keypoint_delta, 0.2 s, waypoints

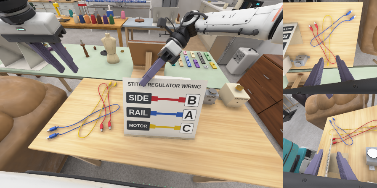R 8 273 313, -64 67 -38, 3 51 86, 44. L -270 213 317, 0 97 23, -100 -1 0, 40. Base. Head 6 48. Camera 1346, 0 74 67, 100 0 0

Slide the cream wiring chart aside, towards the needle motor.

R500500500501521534499481466 L500500500 B500500500
